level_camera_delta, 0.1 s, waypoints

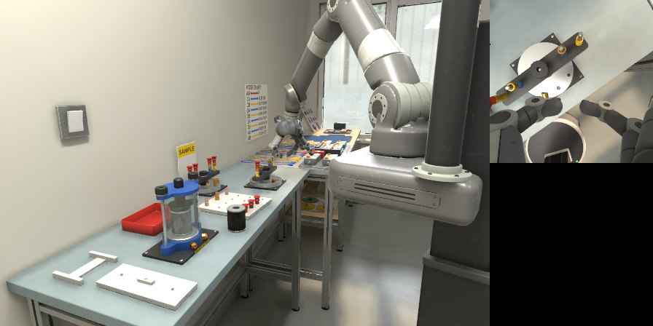R 167 275 1327, -12 96 24, 88 -1 48, 24, tips 0 -25 158, 30 124 158, 0 22 160, -30 124 157. Base. Camera 1257, -1 22 98, 100 3 0

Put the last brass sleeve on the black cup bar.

R496506495499503500501t500500500i500500500m500500501r500500500 B500500500
